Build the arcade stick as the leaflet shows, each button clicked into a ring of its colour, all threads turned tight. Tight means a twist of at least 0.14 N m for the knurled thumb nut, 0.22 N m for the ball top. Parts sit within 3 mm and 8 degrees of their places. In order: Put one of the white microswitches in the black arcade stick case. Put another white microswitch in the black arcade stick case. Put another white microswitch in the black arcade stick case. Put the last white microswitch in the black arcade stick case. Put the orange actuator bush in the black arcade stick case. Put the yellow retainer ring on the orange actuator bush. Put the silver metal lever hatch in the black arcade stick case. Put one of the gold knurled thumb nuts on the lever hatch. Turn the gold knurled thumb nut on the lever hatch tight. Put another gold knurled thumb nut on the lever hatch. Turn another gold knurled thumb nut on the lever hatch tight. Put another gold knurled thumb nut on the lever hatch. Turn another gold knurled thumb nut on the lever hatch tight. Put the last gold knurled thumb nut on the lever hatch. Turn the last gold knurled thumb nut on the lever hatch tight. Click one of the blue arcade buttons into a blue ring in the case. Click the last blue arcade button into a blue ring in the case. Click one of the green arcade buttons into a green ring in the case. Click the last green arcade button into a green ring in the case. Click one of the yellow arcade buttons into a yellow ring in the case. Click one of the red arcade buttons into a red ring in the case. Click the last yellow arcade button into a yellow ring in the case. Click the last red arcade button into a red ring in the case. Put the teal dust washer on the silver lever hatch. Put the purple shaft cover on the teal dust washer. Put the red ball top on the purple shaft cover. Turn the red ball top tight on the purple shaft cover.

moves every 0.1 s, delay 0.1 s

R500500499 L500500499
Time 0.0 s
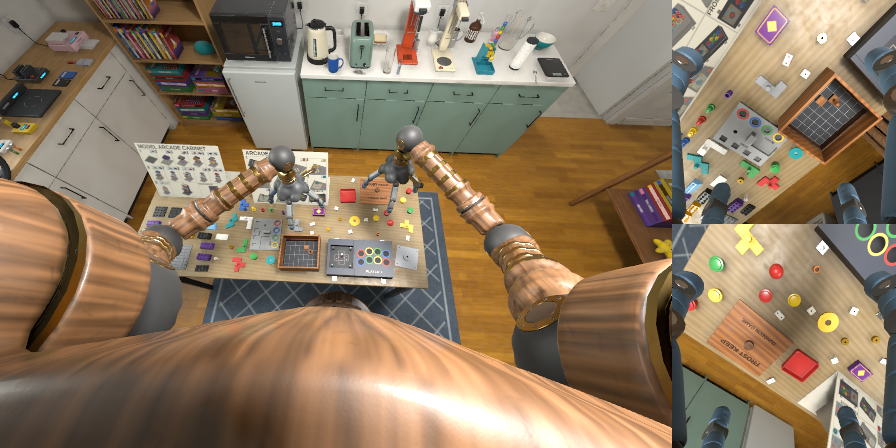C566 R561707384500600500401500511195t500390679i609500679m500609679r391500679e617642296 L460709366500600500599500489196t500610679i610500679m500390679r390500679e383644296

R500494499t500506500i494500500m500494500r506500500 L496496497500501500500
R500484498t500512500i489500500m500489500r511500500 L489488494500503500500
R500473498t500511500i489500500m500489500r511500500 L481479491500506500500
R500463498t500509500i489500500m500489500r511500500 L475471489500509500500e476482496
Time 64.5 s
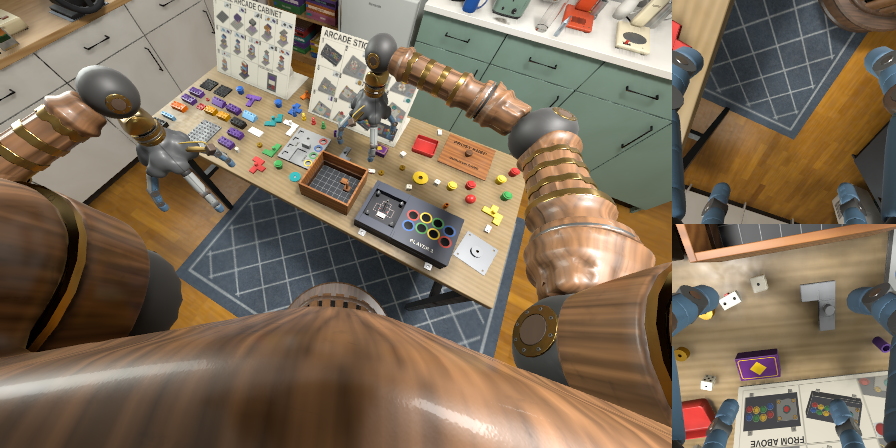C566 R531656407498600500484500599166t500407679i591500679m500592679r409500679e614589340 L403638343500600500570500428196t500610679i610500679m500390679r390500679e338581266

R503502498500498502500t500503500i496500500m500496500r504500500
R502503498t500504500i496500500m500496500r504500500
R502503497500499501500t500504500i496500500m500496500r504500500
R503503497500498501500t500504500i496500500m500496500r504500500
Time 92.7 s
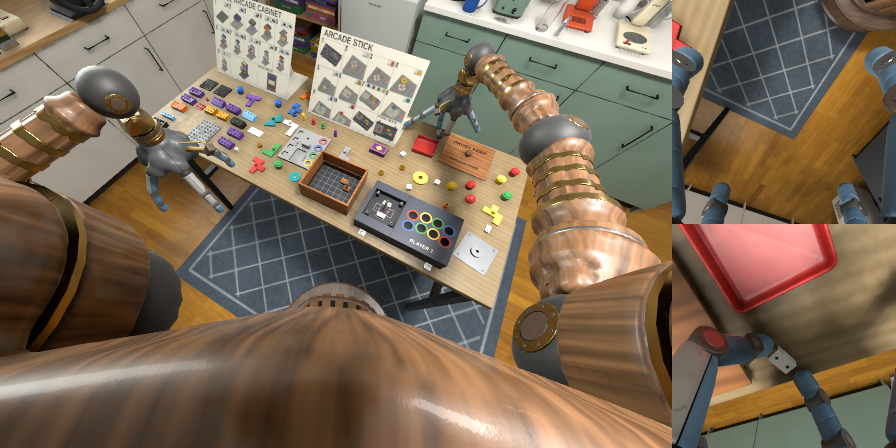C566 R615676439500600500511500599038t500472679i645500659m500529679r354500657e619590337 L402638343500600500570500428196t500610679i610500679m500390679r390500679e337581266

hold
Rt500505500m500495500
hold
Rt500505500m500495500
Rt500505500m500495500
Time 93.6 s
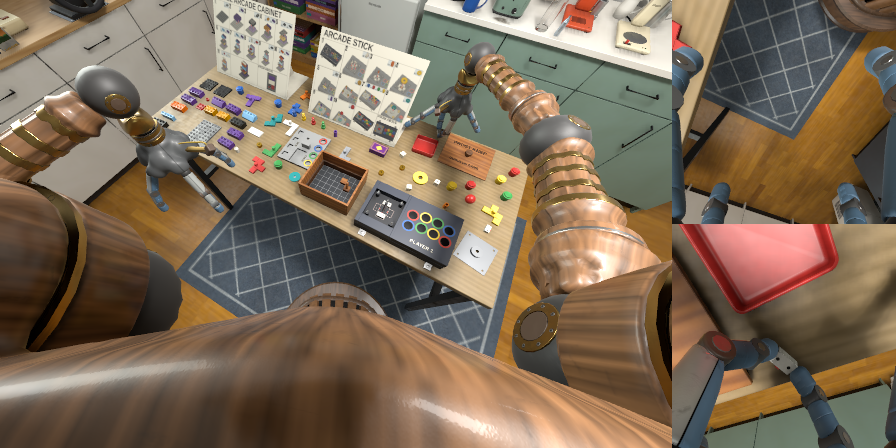C566 R615676438500600500511500599025t500478679i643500661m500522679r356500659e619590337 L403638343500600500570500428196t500610679i610500679m500390679r390500679e337581266

R501503502i496500503r505500504
Ri494500504r503500502
Ri493500505
R501502502
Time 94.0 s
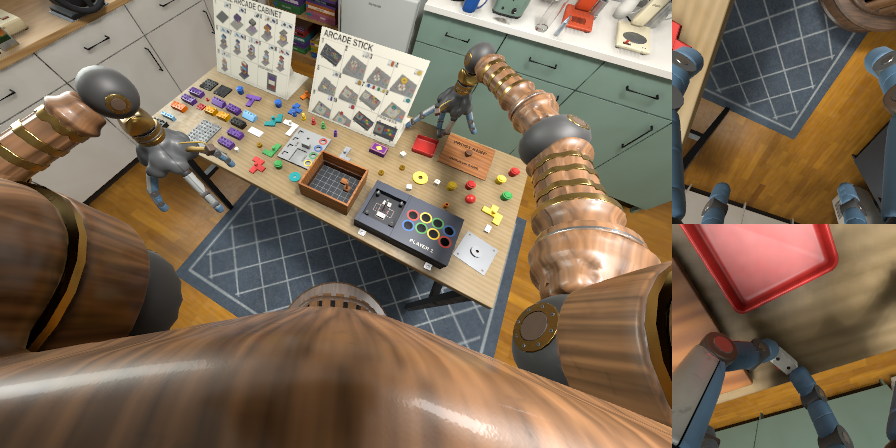C566 R615676439500600500511500599024t500479679i637500665m500522679r365500667e619590337 L403638343500600500570500428196t500610679i610500679m500390679r390500679e337581266

R501501502i496500503r496500497
R501500502
R501499501
R501496501
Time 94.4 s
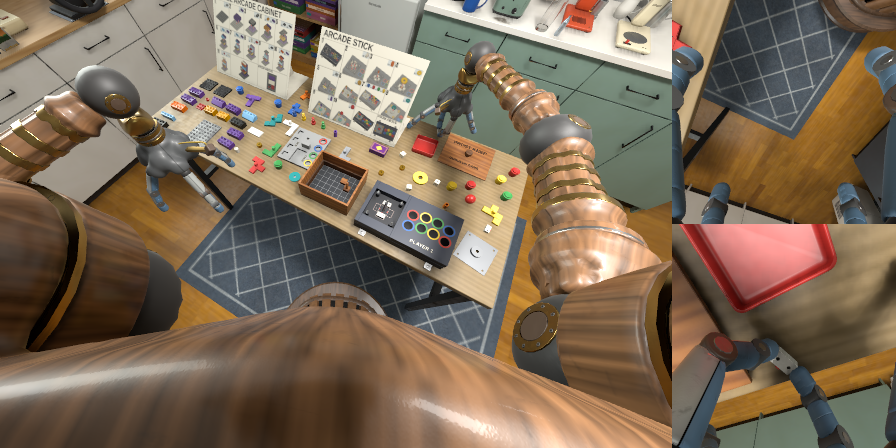C566 R615675438500600500511500599024t500479679i632500668m500522679r364500666e619590337 L402638343500600500570500428196t500610679i610500679m500390679r390500679e337581266

R502490501
R501482499
R501474495e520484491
R501474484
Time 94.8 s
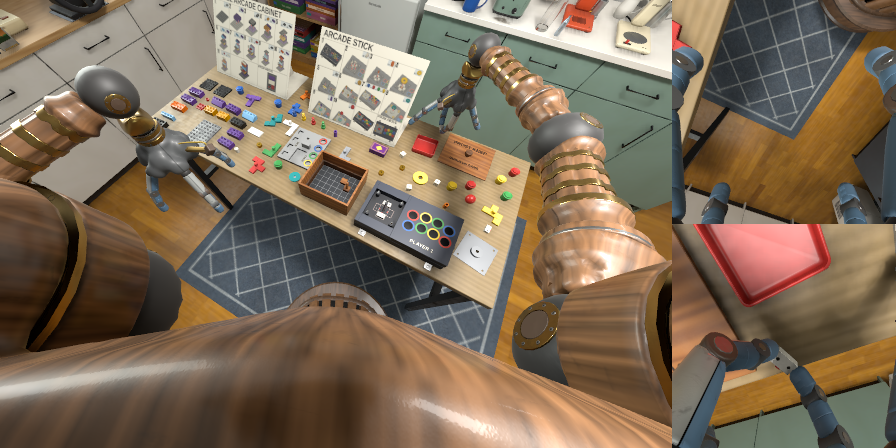C566 R615666437501600500511500599024t500479679i632500668m500522679r364500666e624586335 L402638343500600500570500428196t500610679i610500679m500390679r390500679e337581266

R502480469
R500486458
R494489452e541502464
R484491450499501501500e534502467
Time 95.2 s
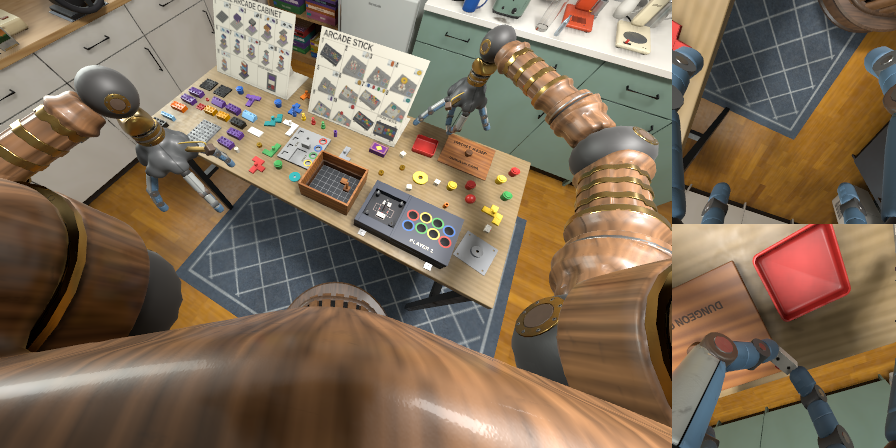C566 R614658423501600501511499599024t500479679i632500668m500522679r364500666e638586325 L402638343500600500570500428196t500610679i610500679m500390679r390500679e337581266

R471493451498504501500e524504473
R461495454498507500500e514506482
R455496455498508500500e507507489
R452497454498508500500e503507493
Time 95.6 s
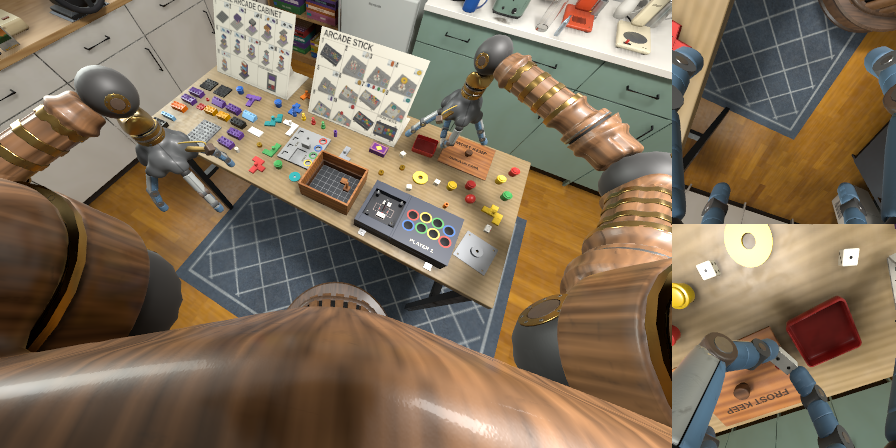C566 R598654400502600501520499598024t500479679i632500668m500522679r364500666e651590310 L402638344500600500570500428196t500610679i610500679m500390679r390500679e337581266

R451497453498508500500e500507497
R451497453498508500500e496507502
R451497454498508500500e495502506
R450496454498507500500e495488512
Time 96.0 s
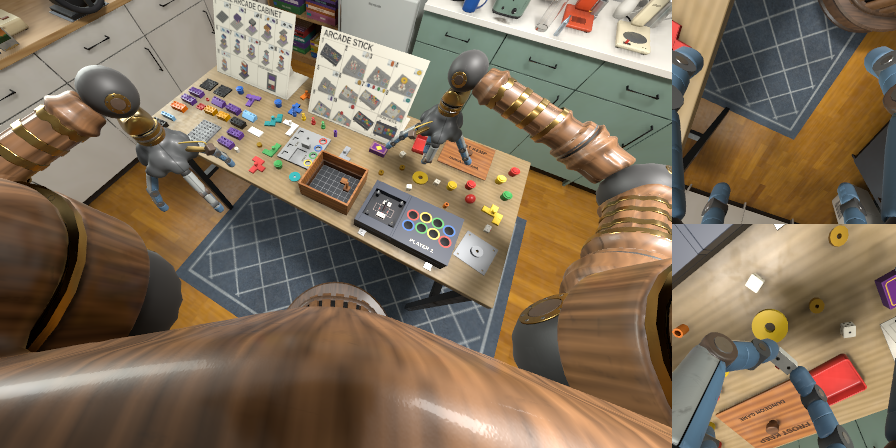C566 R577651379504600500532498595024t500479679i632500668m500522679r364500666e651593309 L402638344500600500570500428196t500610679i610500679m500390679r390500679e337581267

R450497453498507500500e490488517
R451496454498507500500e488481522
R452497454498508501500e482482526
R454497457498508501500e476493527
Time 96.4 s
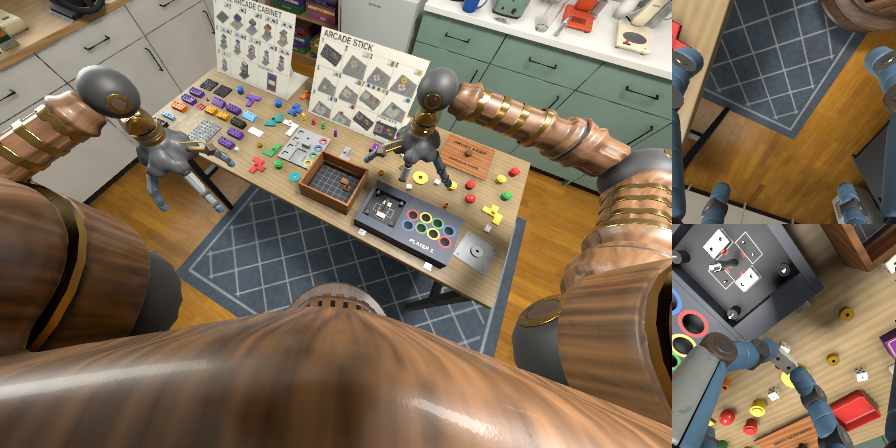C566 R558649361505600500541498591024t500479679i632500668m500522679r364500666e649588313 L403638344500600500570500428196t500610679i610500679m500390679r390500679e337581267

R460501462498507500500e473503526
R468509470499505500500e476493525
R479523481499503501500e481492519
R489532490e487504510
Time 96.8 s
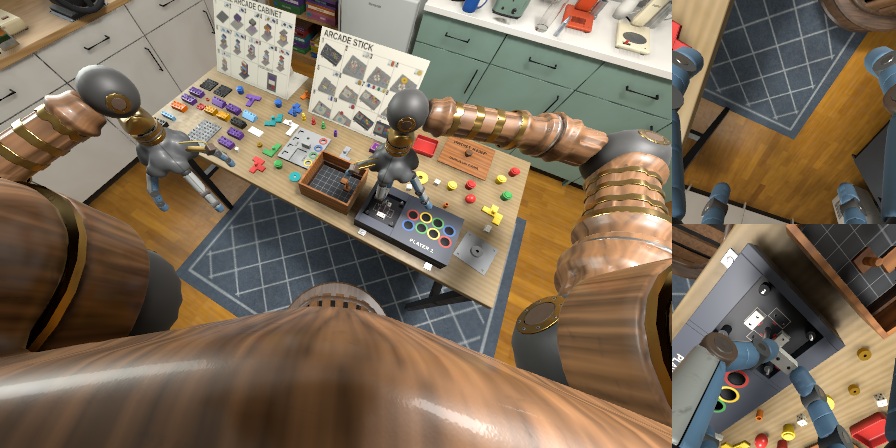C566 R541652345506600498550499587024t500479679i632500668m500522679r364500666e641585323 L403638344500600500570500428196t500610679i610500679m500390679r390500679e338581267

R496532496e491513504
R500524500e492510503
R501513501
hold
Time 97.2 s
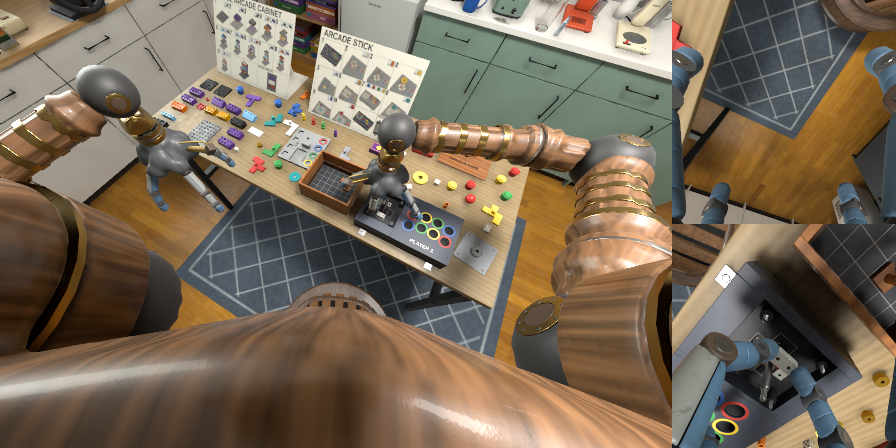C566 R540662344505600498550500587024t500479679i632500668m500522679r364500666e640589323 L403638344500600500570500428196t500610679i610500679m500390679r390500679e337581267

hold
hold
hold
R500506501
R499511501
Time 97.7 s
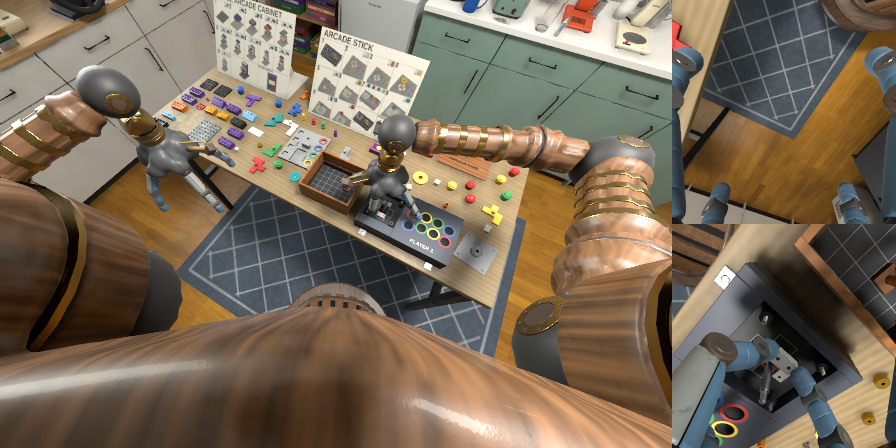C566 R540663344504600498550500587024t500479679i632500668m500522679r364500666e640590322 L403638344500600500570500428196t500610679i610500679m500390679r390500679e337581267

R500513501
R501513501500499500500
R501509500
Rt500503498m500497499r499500499
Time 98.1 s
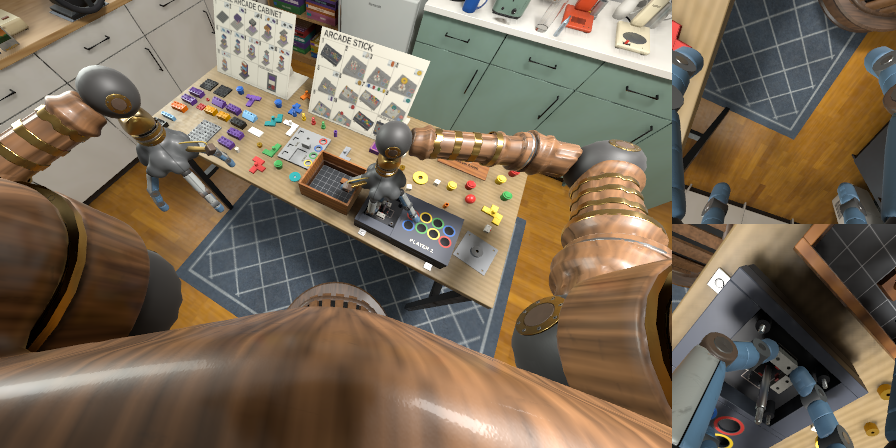C566 R539667344505600497549500587024t500479679i632500668m500522679r364500666e639592322 L403638344500600500570500428196t500610679i610500679m500390679r390500679e337581267

Rt500501500m500499500
Rt500499500m500501500r499500500
Rt500498500
Rt500498500m500502500r498500499
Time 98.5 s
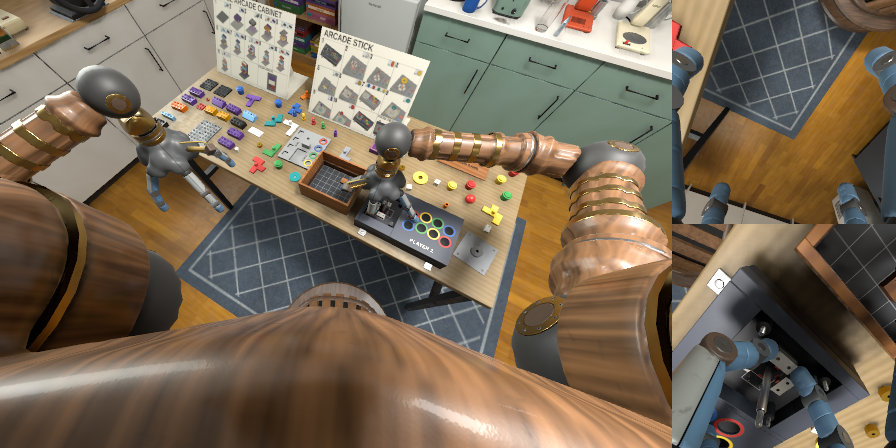C566 R539667344505600498549500587026t500478679i632500668m500524679r365500667e639592322 L403638344500600500570500428196t500610679i610500679m500390679r390500679e337581267

Rt500497500m500503500r499500500
Rt500496500i505500496m500502500r496500497
Rt500497500i509500493r494500495
Rt500499500i511500492r494500495
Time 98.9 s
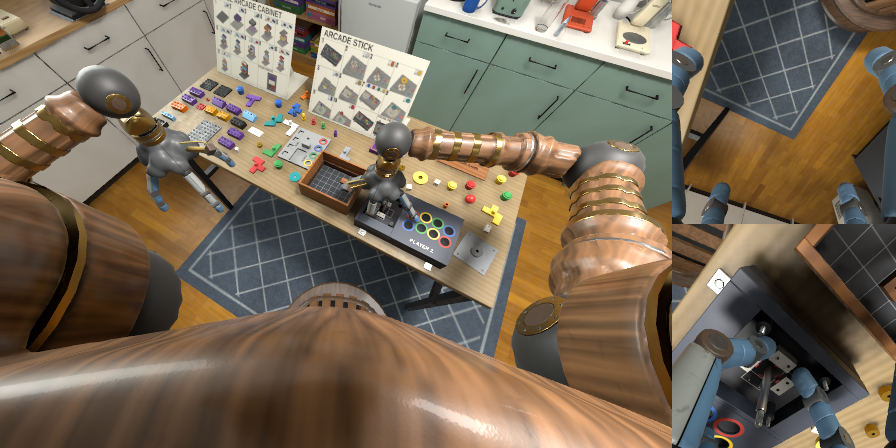C566 R539667344505600498549500587033t500474679i636500665m500526679r362500665e639592322 L403638344500600500570500428196t500610679i610500679m500390679r390500679e337581267

Ri509500493r492500493
Rr495500496
Ri502500498r496500496
Ri504500496
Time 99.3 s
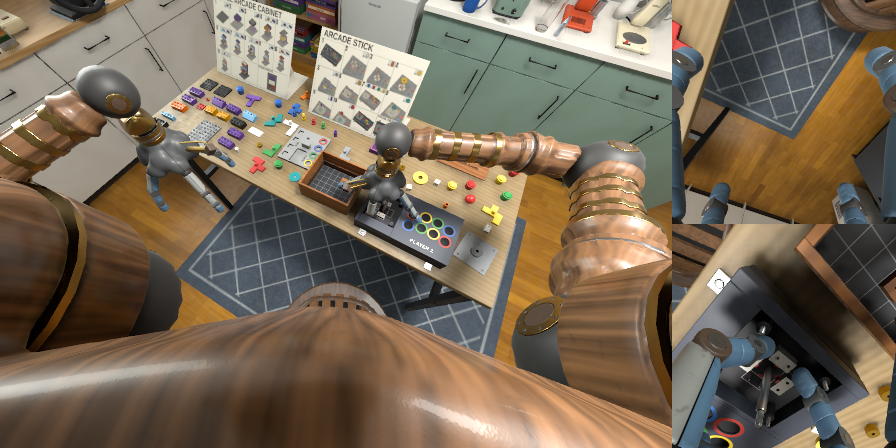C566 R539667344505600498549500587032t500474679i642500661m500526679r357500660e639592322 L403638344500600500570500428196t500610679i610500679m500390679r390500679e337581267

R501500501i505500496
R501491501r498500498
R500482502
R493483508499500499500i501500499
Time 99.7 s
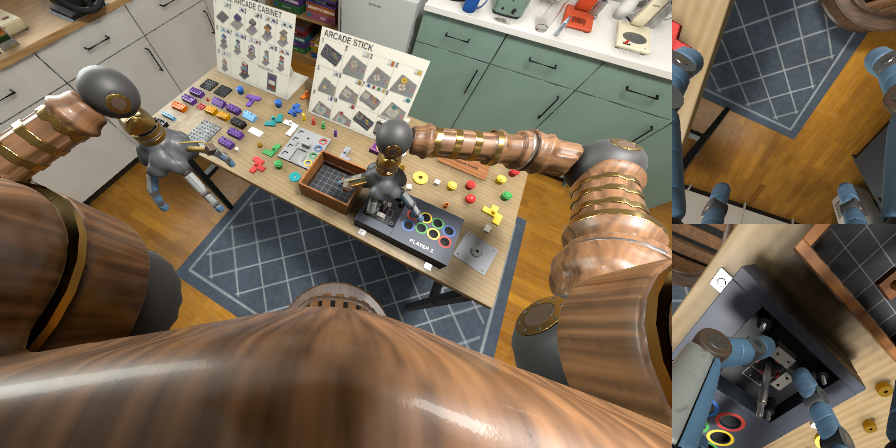C566 R539663344505600498549500587032t500474679i646500658m500526679r354500658e639590323 L403638344500600500570500428196t500610679i610500679m500390679r390500679e337581267

R485491515498500498500e473488526
R480499520498499497500
R479503522498499497500
R481505520498499497500
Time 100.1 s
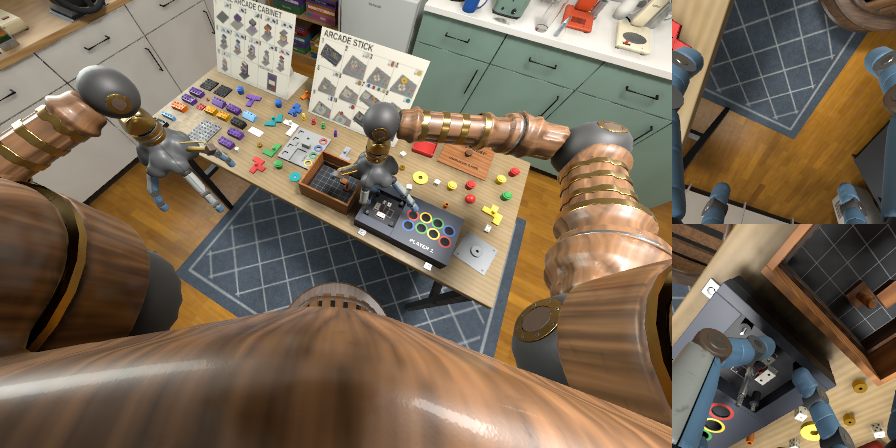C566 R532660350508600495548500588032t500474679i646500658m500526679r354500657e632588330 L403638344500600500570500428196t500610679i610500679m500390679r390500679e338581267

R485505516499499498500
R492503509
R498502503
hold
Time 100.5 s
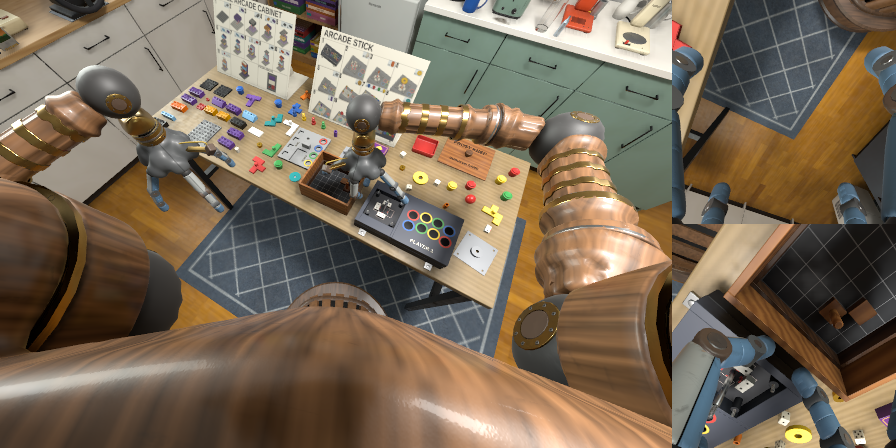C566 R527661356511599494547500588032t500474679i646500658m500526679r354500657e622588336 L403638344500600500570500428196t500610679i610500679m500390679r390500679e338581267

hold
R501502501
R499502502
R497502504
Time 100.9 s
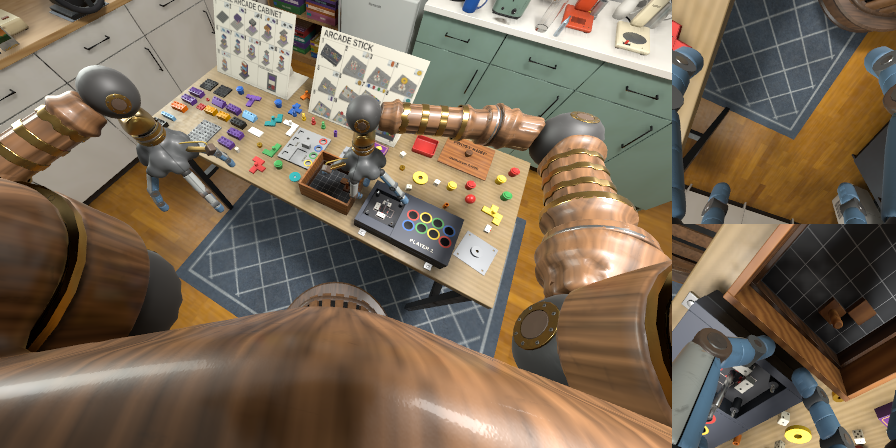C566 R526661356511599494547500588032t500474679i646500658m500526679r354500657e622588336 L403638344500600500570500428196t500610679i610500679m500390679r390500679e338581267

R496501504
R496501503
R495502503
R495502504
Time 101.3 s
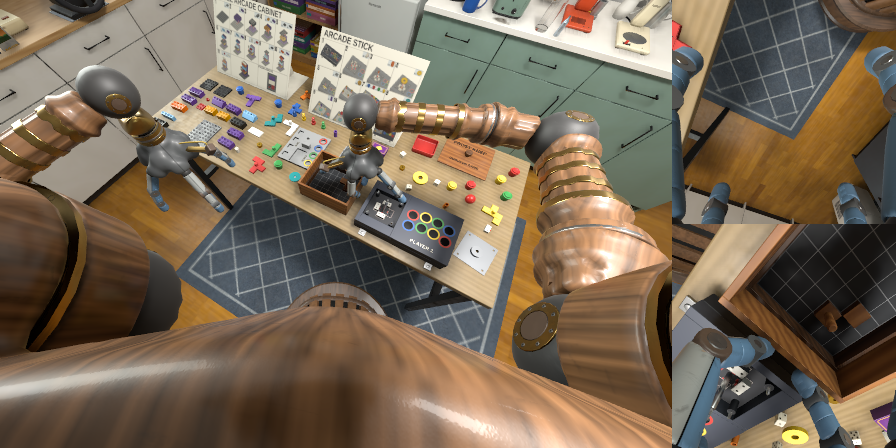C566 R524661357511599494547500588032t500474679i646500658m499526679r354500657e620588337 L403638344500600500570500428196t500610679i610500679m500390679r390500679e337581267

R495501504m501501500
R495501504
R494502505m502501500
R494502505t500500499
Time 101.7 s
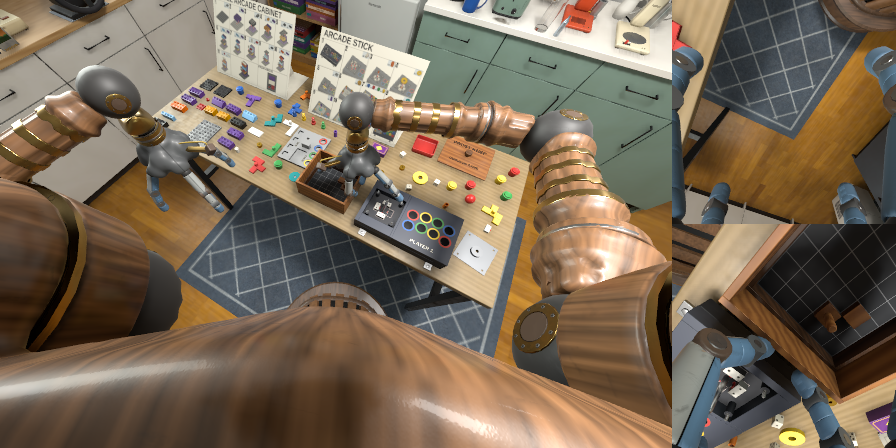C566 R523661358511599494547500588033t500474679i646500658m499526679r354500657e618588338 L403638344500600500570500428196t500610679i610500679m500390679r390500679e337581267

R495501504e488494508
hold
Rm503501500
hold
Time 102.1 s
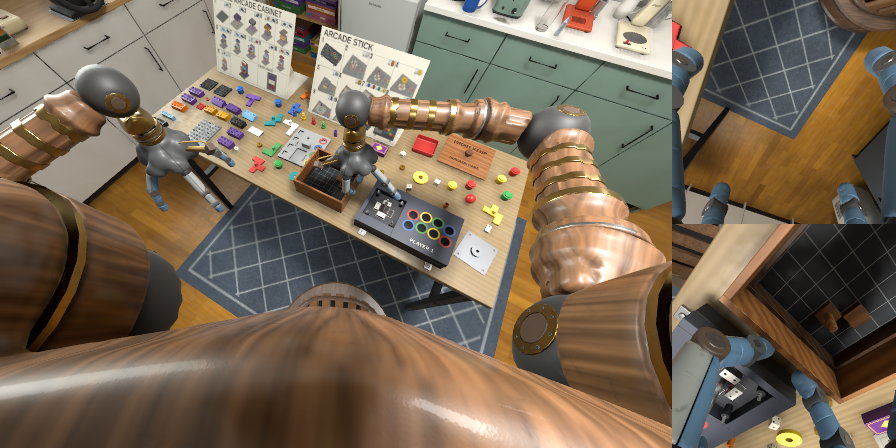C566 R521661359511599494547500588033t500474678i646500658m500526679r354500657e616587339 L403638344500600500570500428196t500610679i610500679m500390679r390500679e338580267

hold
hold
R503492500501499502500
R505483499503499505500t500500501m501500500
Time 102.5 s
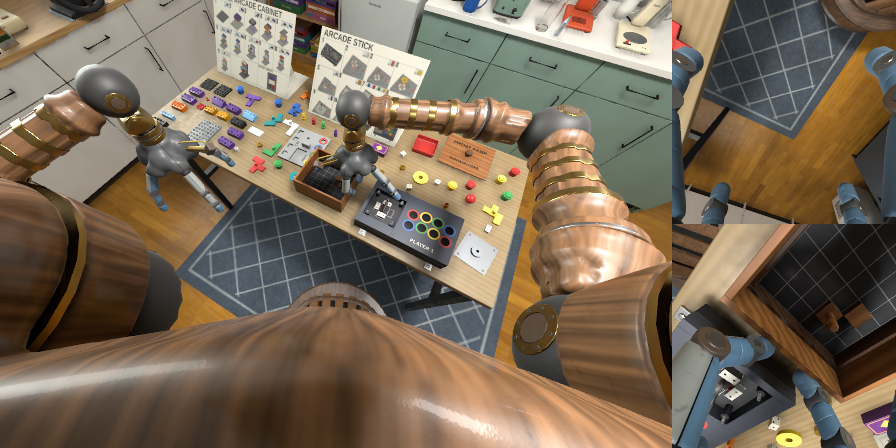C566 R521660359510599494547500588034t500474678i646500658m501527679r354500657e616587339 L403638344500600500570500428196t500610679i610500679m500390679r390500679e338580267

R505478499504500507500
R503480499504500508500m499499500
R501488501
R501498501
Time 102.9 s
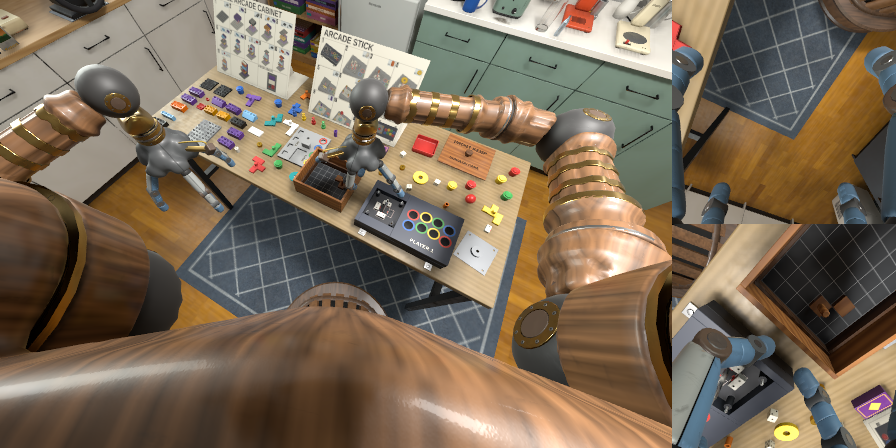C566 R522651358500600500547500588033t500474679i646500658m501526679r354500657e625585335 L403638344500600500570500428196t500610679i610500679m500390679r390500679e337581267

Rm499500500
hold
hold
B499505495
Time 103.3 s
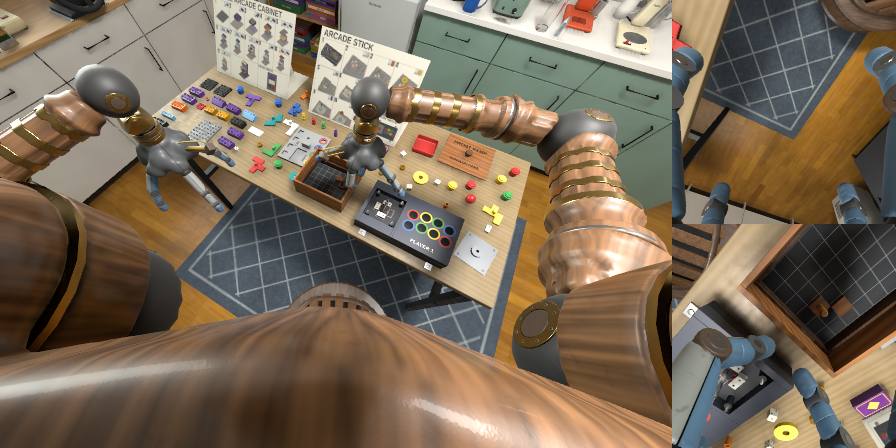C566 R522651358501600500547500588033t500474679i646500658m500526679r354500657e625585335 L403638344500600500570500428196t500610679i610500679m500390679r390500679e338580267

B498513486
B498523475
B498532466
B497540457
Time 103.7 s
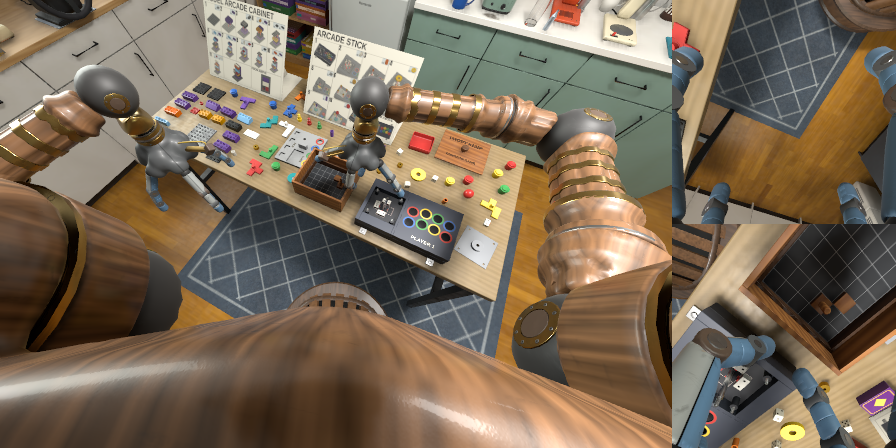C566 R521651358500600500547500588033t500474679i646500658m500526679r354500657e623585336 L402638344500600500570500428196t500610679i610500679m500390679r390500679e336581266

B497547450
B497551445
B497554441
B497556439
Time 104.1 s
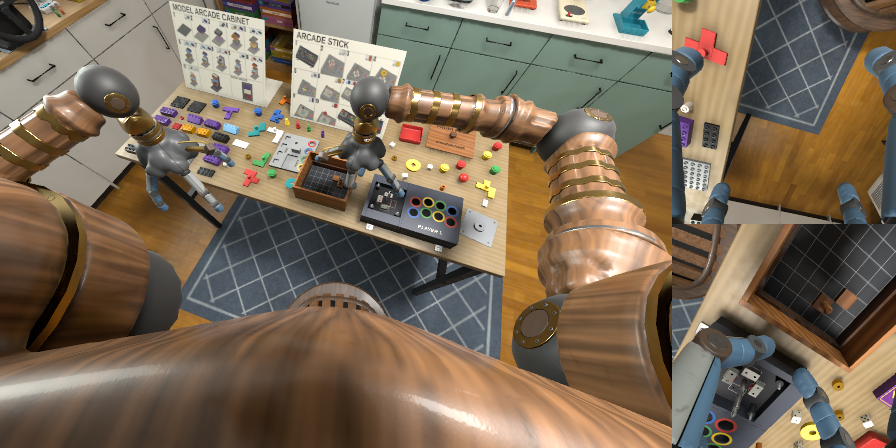C566 R521651358501600500547500588033t500474679i646500658m500526679r354500657e624585336 L403638344500600500570500428196t500610679i610500679m500390679r390500679e337581267

B497557438
B497555440
B498551444
B498547449
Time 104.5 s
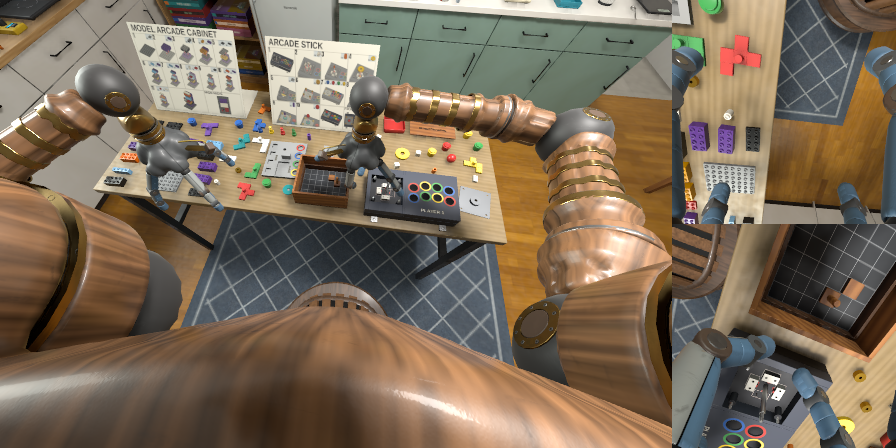C565 R520650361500600500547499589033t500474679i646500658m500526679r354500657e621585340 L401637346500600501570500428196t500610679i610500679m500390679r390500679e335581271

B498542455
B498534462
B498525471
B498516481
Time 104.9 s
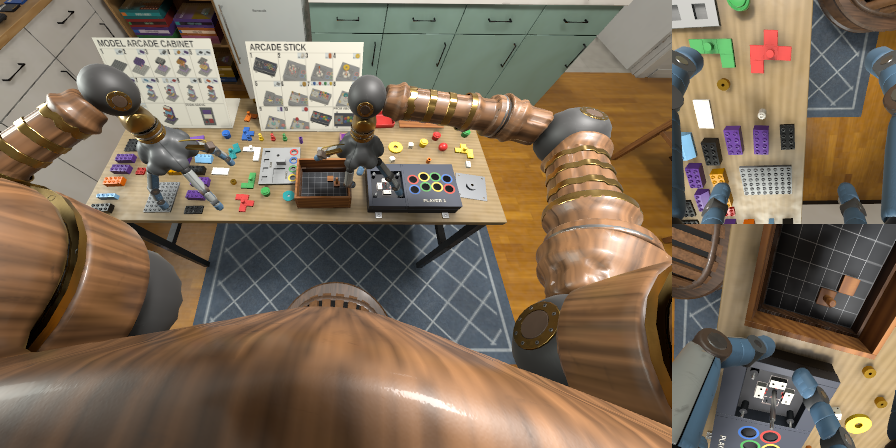C566 R520651360501600500547500588033t500474679i646500658m500526679r354500657e621585338 L401638346500600500570500428196t500610679i610500679m500390679r390500679e336581269

hold
hold
hold
hold
